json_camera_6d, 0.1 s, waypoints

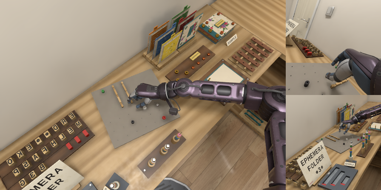R -34 33 699, -54 52 66, -83 -48 -30, 15, tips 13 20 105, 13 59 105, 5 36 62, -8 34 56, -18 33 50. Camera 737, 3 -43 -90
{"arm": {"position": [-0.034, 0.033, 0.699], "rotation": [-0.159, 0.711, -0.685, -0.826, -0.475, -0.302], "gripper": 0.015, "thumb": [0.013, 0.020, 0.105], "index": [0.013, 0.059, 0.105], "middle": [0.005, 0.036, 0.062], "ring": [-0.008, 0.034, 0.056], "little": [-0.018, 0.033, 0.050]}}

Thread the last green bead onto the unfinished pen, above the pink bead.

{"arm": {"position": [-0.067, 0.019, 0.713], "rotation": [-0.427, 0.645, -0.633, -0.752, -0.643, -0.148], "gripper": 0.015, "thumb": [0.013, 0.019, 0.105], "index": [0.013, 0.059, 0.105], "middle": [0.005, 0.037, 0.062], "ring": [-0.009, 0.034, 0.055], "little": [-0.018, 0.033, 0.050]}}
